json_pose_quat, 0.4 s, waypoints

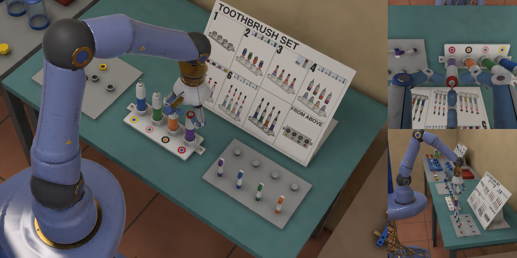R 446 -79 987, 0 0 -100, 50 86 0, 32, tips 0 -24 132, 21 12 133, -21 12 132. Base. Camera -285 -560 2186, 48 31 -82, 58 -81 4
{"arm": {"position": [0.446, -0.079, 0.987], "rotation": [0.002, -0.261, -0.965, -0.001], "gripper": 0.032, "thumb": [0.000, -0.024, 0.132], "index": [0.021, 0.012, 0.133], "middle": [-0.021, 0.012, 0.132]}, "base": [0.000, 0.000, 0.000]}

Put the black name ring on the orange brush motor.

{"arm": {"position": [0.446, -0.068, 1.027], "gripper": 0.033, "thumb": [0.000, -0.025, 0.133], "middle": [-0.021, 0.012, 0.133]}}
